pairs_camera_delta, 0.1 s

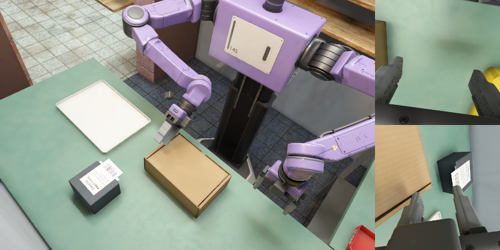R -84 49 900, -59 80 9, -35 -16 -92, 44. L 246 207 777, -12 63 77, 70 60 -38, 94. Base. Camera 886, 10 -63 -77

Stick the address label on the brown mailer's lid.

R: position x=-78 y=+12 z=+4 rotation rx=-4.6 ry=-3.9 rz=+2.5 | L: position x=+1 y=+1 z=+0 rotation rx=+0.1 ry=+0.7 rz=-0.6 | base forward=+0 left=+0 turn_left=+0.0
